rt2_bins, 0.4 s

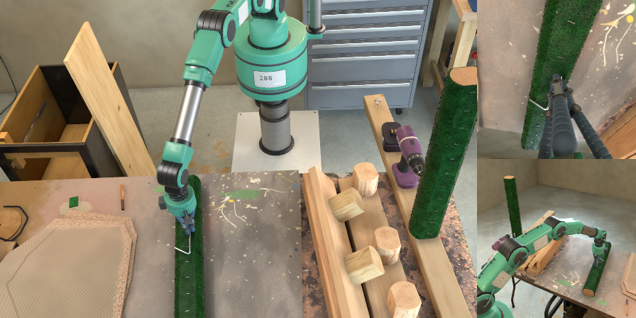R 949 -269 95, 0 0 -100, -93 37 0, 7. Camera 1937 129 1500, -68 -13 -72, -7 99 -10

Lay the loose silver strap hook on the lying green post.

0 128 128 128 128 128 128 190
